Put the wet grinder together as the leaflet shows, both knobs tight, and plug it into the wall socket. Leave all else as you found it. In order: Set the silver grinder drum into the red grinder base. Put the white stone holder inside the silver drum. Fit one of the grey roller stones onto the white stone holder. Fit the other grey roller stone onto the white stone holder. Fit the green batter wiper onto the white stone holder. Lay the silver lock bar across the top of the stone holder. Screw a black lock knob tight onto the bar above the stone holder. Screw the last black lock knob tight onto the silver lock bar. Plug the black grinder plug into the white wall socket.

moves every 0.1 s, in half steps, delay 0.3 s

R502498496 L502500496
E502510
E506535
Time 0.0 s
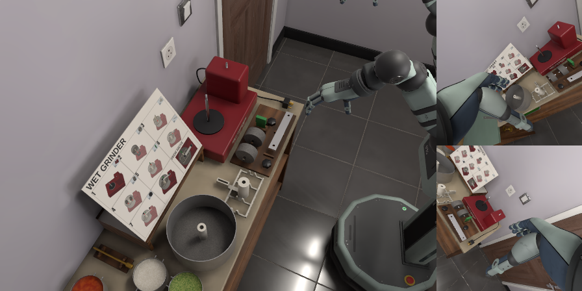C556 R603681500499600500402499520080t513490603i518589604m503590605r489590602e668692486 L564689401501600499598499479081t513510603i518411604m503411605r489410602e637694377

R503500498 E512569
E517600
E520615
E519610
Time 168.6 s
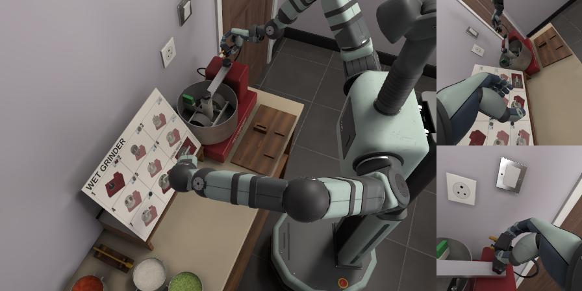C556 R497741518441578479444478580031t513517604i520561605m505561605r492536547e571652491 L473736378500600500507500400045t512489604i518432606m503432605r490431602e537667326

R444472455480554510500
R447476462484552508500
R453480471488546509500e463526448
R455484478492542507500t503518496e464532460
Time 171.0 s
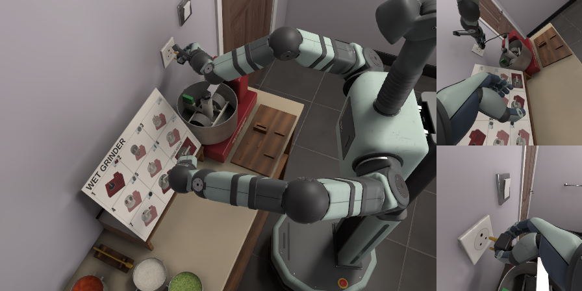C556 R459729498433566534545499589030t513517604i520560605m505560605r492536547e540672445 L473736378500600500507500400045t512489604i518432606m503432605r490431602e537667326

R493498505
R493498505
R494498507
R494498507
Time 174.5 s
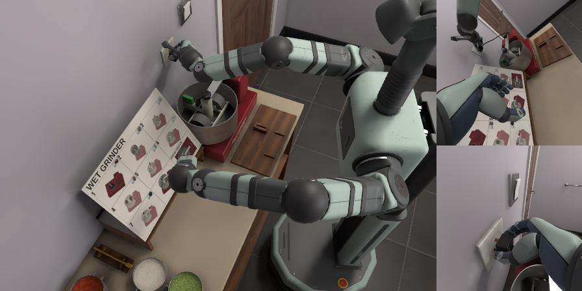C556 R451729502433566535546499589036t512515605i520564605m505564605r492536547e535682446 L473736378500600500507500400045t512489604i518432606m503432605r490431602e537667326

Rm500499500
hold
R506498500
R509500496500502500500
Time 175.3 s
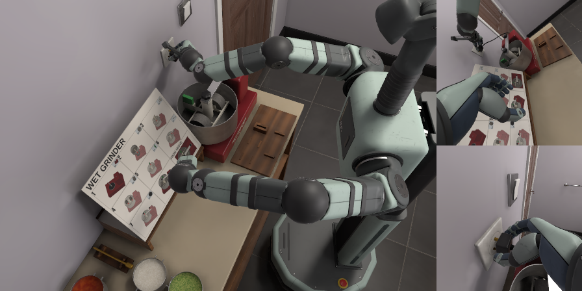C556 R452729501434566536547499588042t512512605i520566605m505567605r492536547e536681446 L473736378500600500507500400045t512489604i518432606m503432605r490431602e537667326

R520502490
R510502498501504502500r500499504
Rt501501500i500501500
Rr500499504
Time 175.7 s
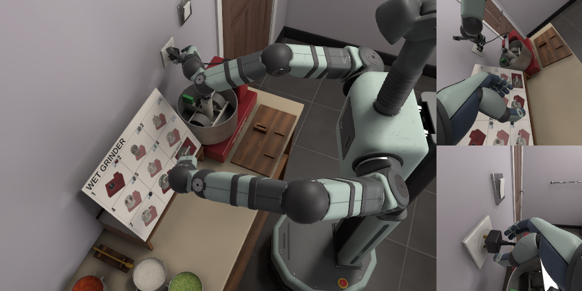C556 R457730498435560546558500581041t512512605i520565605m505566605r492536547e535684442 L473736377500600500507500400045t512489604i518432606m503432605r490431602e537667326

Rr500499504
R505498502r500499504
R506498504
R507498506r500500502
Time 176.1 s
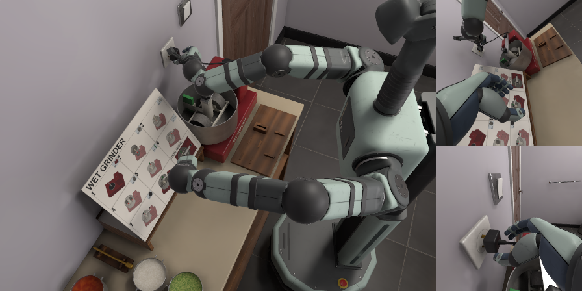C556 R457731498436560547559500581041t513512605i520566605m505566605r492535551e535685441 L473736378500600500507500400045t512489604i518432606m503432605r490431602e537667326

R507500506
hold
hold
hold
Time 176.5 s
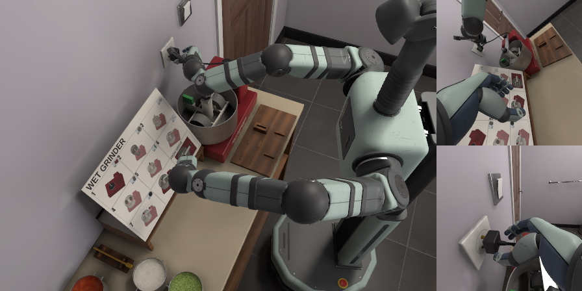C556 R458730498436560547559500581041t513512605i520566605m505566605r492534555e535684442 L473736377500600500507500400045t512489604i518432606m503432605r490431602e537667326

Rt500503500i500498500m500497500
Rt500506500i500494500m500494500
Rt500509500i500491500m500491500
Rt500511500i500489500m500489500
Rt500511500i500489500m500489500
Rt500504499i500498499m500498499
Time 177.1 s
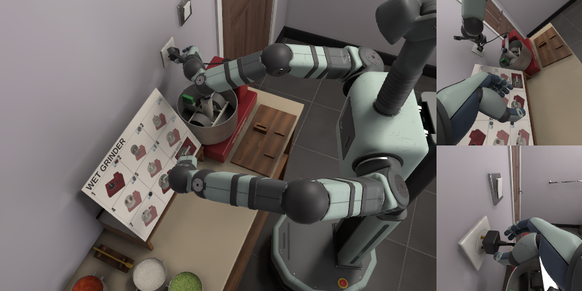C556 R458731498436560547559500581036t513515605i520564605m505564605r492534555e535684442 L473736377500600500507500400045t512489604i518432606m503432605r490431602e537667326

Rt500499500i500499500m500499500
Rt500501500i500498500m500498500
Rt500499500i500501500m501500500
Rt500506499i500498499m500497499r500500499
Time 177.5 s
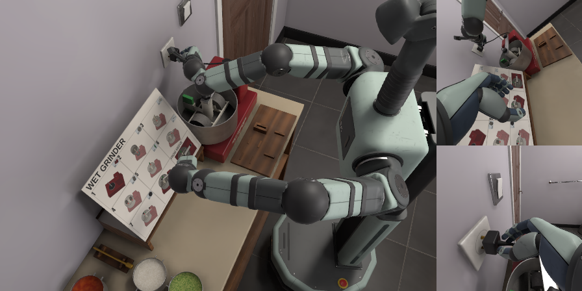C556 R458731498436560547559500581013t513526605i520552605m505552605r492534555e535684442 L473736378500600500507500400045t512489604i518432606m503432605r490431602e537667326

Rt500502500i500498500m500498500r500499500
Rt500502500i500499500m500499500r499500500
Rt500505499i500498500m500497499r500500499
Rt500501500i500499500m500499500r500500501
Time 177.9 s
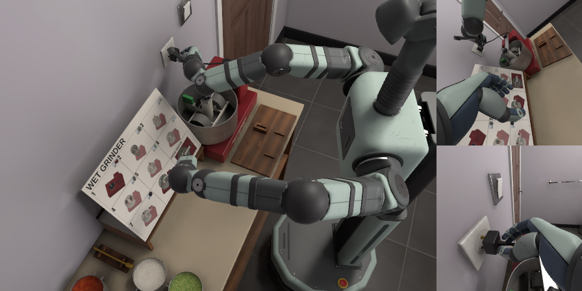C556 R458731498436560547559500581014t513526604i520553605m505552605r492534555e535684442 L473736378500600500507500400045t512489604i518432606m503432605r490431602e537667326

Rt500502500m500498500r501500500
R504498500t500497500i500501500m500500501r500500501
Rt500499500i500500501m500499500
R504498500
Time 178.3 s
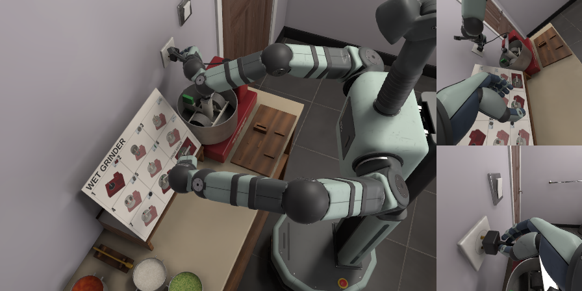C556 R458731498436560547559500581008t513530604i520550605m505551605r492534555e535684442 L473736378500600500507500400045t512489604i518432606m503432605r490431602e537667326

Ri500499500
Rm500499499
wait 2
R501498502m500498499
R499498503
R498498505
R496498506
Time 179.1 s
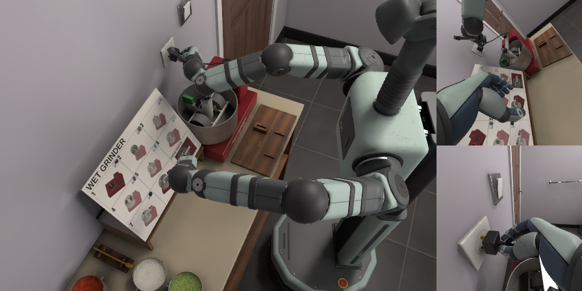C556 R458731498436560547559500581009t513529604i520550605m505551605r492534556e535684442 L473736378500600500507500400045t512489604i518432606m503432605r490431602e537667326

R493498505
R491498505
R490500508
R488502509t501504499i500497499m500497499r500500498
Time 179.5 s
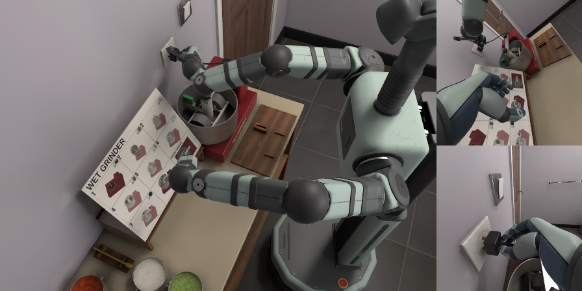C556 R457730499436561547559500581009t512529604i520550605m505551605r492534556e535686442 L473736378500600500507500400045t512489604i518432606m503432605r490431602e537667326

R486502509t501505499
R484502508r500500497
R480502510
R478502510t501503499r500500498
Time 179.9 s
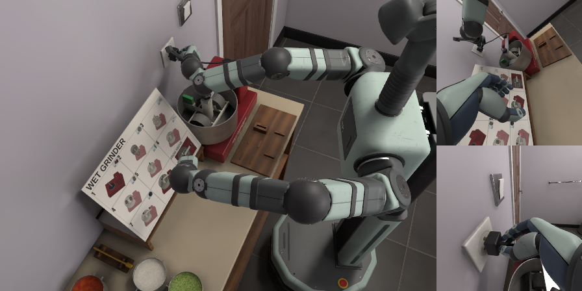C556 R456730499436561547559500581008t512530604i519550605m505551605r492534555e534688442 L473736377500600500507500400045t512489604i518432606m503432605r490431602e537667326

R478504510r500500498
R475504514r500500498
R473506514
R470506516r500500498
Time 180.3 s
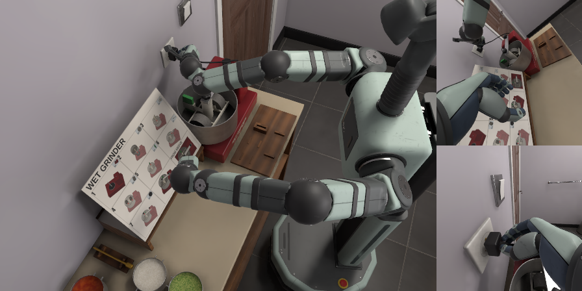C556 R456729499436561548560500580005t512532603i519549605m506550605r492534553e533692443 L474736377499600500507500400045t512489604i518432605m503432605r490431602e537667326

R468506516
R466506517
R490508508499500498500r500501498
R495504504500498500500
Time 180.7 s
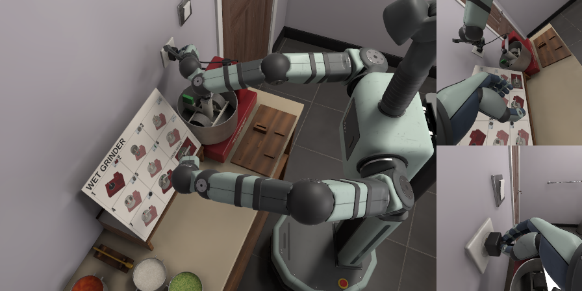C556 R455729500437561548560500580005t511532603i518550604m506550605r492534551e532695443 L475735377499600500507500400045t512489604i518432606m503432605r490431602e537667326

hold
hold
hold
hold
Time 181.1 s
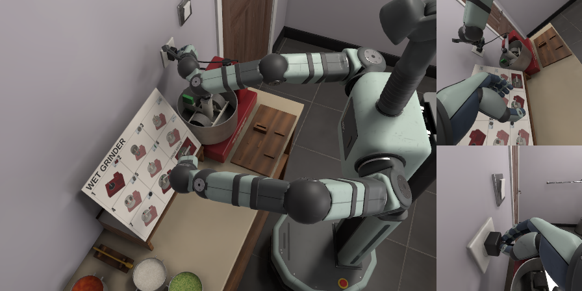C556 R455730500438561549561500579005t512532603i519549604m506550605r492535549e532694443 L473736378500600500507500400045t512489604i518432606m503432605r490431602e537667326

R495502504501494502500
R499502503t500493502i501506502m500506501r500500501
R501502502500496500500t500475504i501523503m500522502r500499504
R503502501t500463501i501532501m500533500r500498506
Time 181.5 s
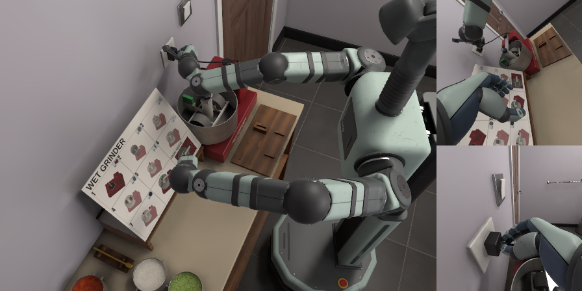C556 R455730500437561548561500579005t512532603i519549605m506550605r492535548e532694443 L473736377500600500507500400045t512489604i518432606m503432605r490431602e537667326

R505502502t502463499i501534498m500528499r500499506
R511498502t501479497i500518497r500500504
R524486495i500507499r500501503
R535476491t500499500
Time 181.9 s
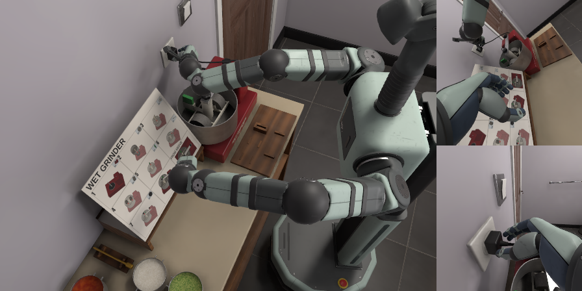C556 R454730499436560547559499581043t512513607i520568608m506569607r492534552e533690443 L473736377500600500507500400045t512489604i518432606m503432605r490431602e537667326

R547462484500498500500r500500501
R558458483499494496500
R562460483497484493500r500500499e548406518
R563466487495474487500e559404531
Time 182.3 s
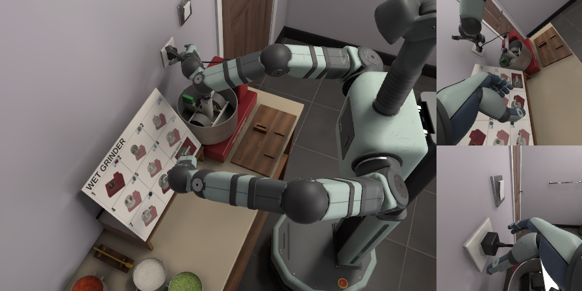C556 R457728498436560547559500581080t513492604i520587605m506585606r492534556e536683442 L473736378500600500507500400045t512489604i518432605m503432605r490431602e537667326

R565474490494466483500r500500499e567408537
R564482493492458479500
R562486494492456479500
R560488494492456479500
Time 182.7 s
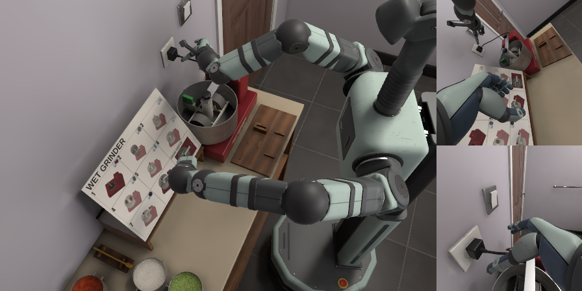C556 R469720494434564539549498587079t513493604i520586605m506585605r492534556e546663445 L473736377500600500507500400045t512489604i518432606m503432605r490431602e537667326

R553490493492460479500
R545490494494466483500
R533492496495474487500
R523496498496482491500
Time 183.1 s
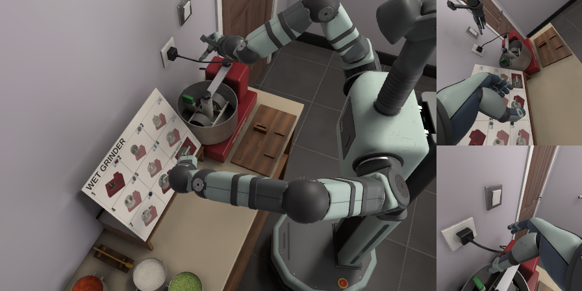C556 R481717492435575515520497598079t513493604i520586605m506585605r492534555e563647454 L473736378500600500507500400045t512489604i518432606m503432605r490431602e537667326

R513498500
R506498500499496498500
hold
hold
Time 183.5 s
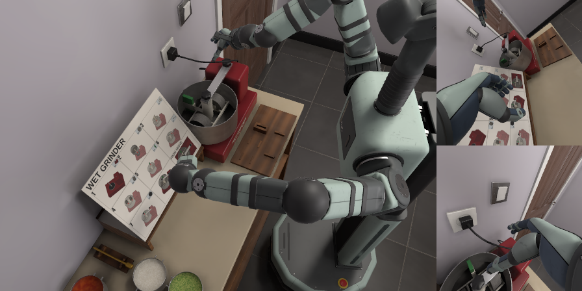C556 R489716490442581500500500600079t513493604i520586605m506585605r492534555e574641462 L473736378500600500507500400045t512489604i518432606m503432605r490431602e537667326

hold
hold
hold
hold
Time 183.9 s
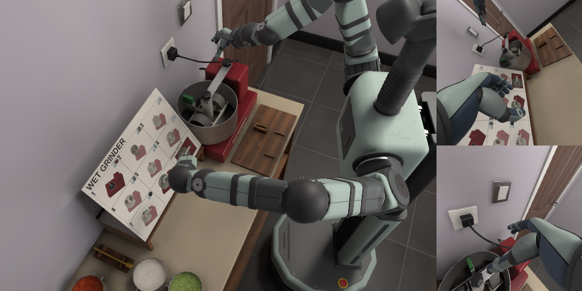C556 R489716490442582499498500600079t513493604i520586605m506585605r492534555e575641462 L473736378500600500507500400045t512489604i518432606m503432605r490431602e537667326

R503500501
hold
hold
hold
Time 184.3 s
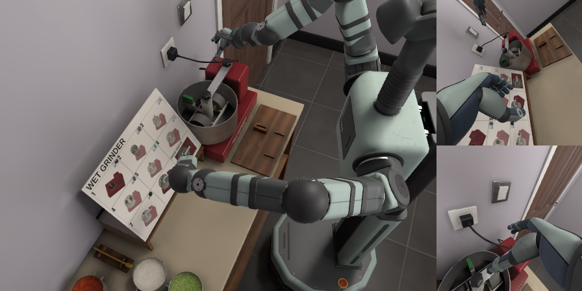C556 R489716490442582499498500600079t513493604i520586605m506585605r492534555e575641462 L473736378500600500507500400045t512489604i518432606m503432605r490431602e537667326

hold
hold
hold
hold
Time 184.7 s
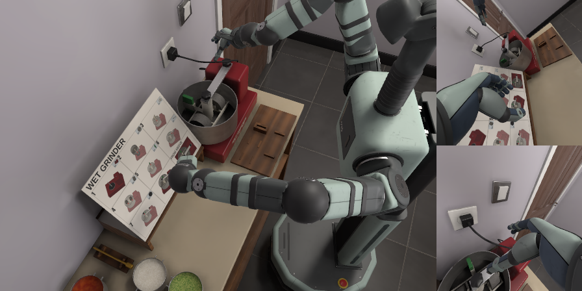C556 R489716490442582499498500600079t513493604i520586605m506585605r492534555e575641462 L473736378500600500507500400045t512489604i518432606m503432605r490431602e537667326

done
